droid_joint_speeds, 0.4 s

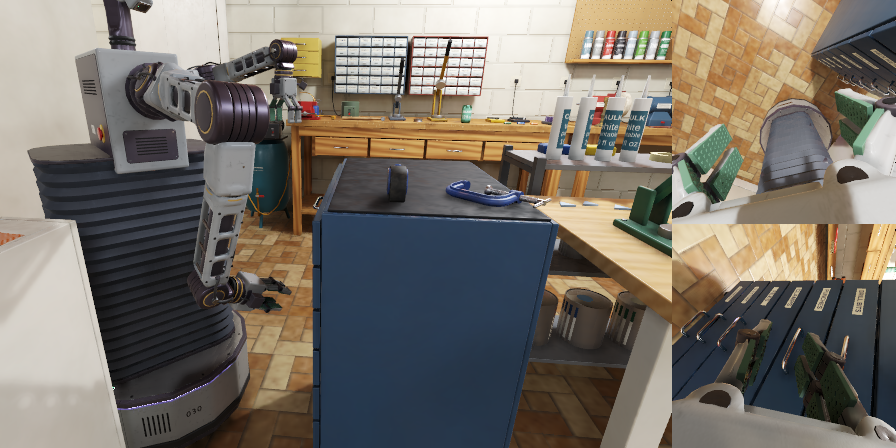R joints 148 90 118 113 91 64 80, 212 -450 560, 86 16 -48, 50 -17 85, 40. L joints 96 16 -79 92 -84 103 -103, 505 -53 986, 0 0 -100, 0 -100 0, 112. Torso joints 209. Camera -257 -1249 1091, 61 72 -33, 77 -64 2

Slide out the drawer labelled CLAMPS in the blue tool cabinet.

[0.22, 0.72, 0.17, -0.52, 0.30, -0.18, 0.01, 0.64, 0.00, 0.00, 0.00, 0.00, 0.00, 0.00, 0.00, 0.00, 0.000]
